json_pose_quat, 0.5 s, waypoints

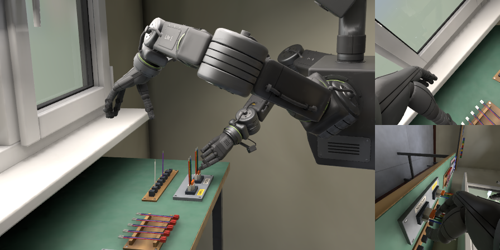R 475 -106 52, 76 15 -63, -18 98 1, 17, tips 13 19 104, 12 60 105, 6 36 62, -9 34 55, -18 33 50. L 508 253 294, 0 0 -100, -100 0 0, 81, tips 13 10 103, 18 -89 104, 3 -90 105, -11 -90 102, -24 -88 86. Base. Camera -51 1232 546, 38 -89 -24, -92 -39 -3
{"right": {"position": [0.475, -0.106, 0.052], "rotation": [0.427, -0.079, 0.900, 0.043], "gripper": 0.017, "thumb": [0.013, 0.019, 0.104], "index": [0.012, 0.060, 0.105], "middle": [0.006, 0.036, 0.062], "ring": [-0.009, 0.034, 0.055], "little": [-0.018, 0.033, 0.050]}, "left": {"position": [0.508, 0.253, 0.294], "rotation": [0.001, 0.707, -0.707, 0.000], "gripper": 0.081, "thumb": [0.013, 0.010, 0.103], "index": [0.018, -0.089, 0.104], "middle": [0.003, -0.090, 0.105], "ring": [-0.011, -0.090, 0.102], "little": [-0.024, -0.088, 0.086]}, "base": [0.000, 0.000, 0.000]}

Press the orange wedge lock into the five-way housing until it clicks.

{"right": {"position": [0.477, -0.107, 0.066], "rotation": [0.422, -0.077, 0.902, 0.038], "thumb": [0.012, 0.019, 0.104], "index": [0.014, 0.058, 0.105], "middle": [0.005, 0.037, 0.062], "ring": [-0.009, 0.034, 0.056], "little": [-0.018, 0.033, 0.049]}, "left": {"position": [0.509, 0.253, 0.293], "rotation": [0.001, 0.707, -0.707, -0.003]}}
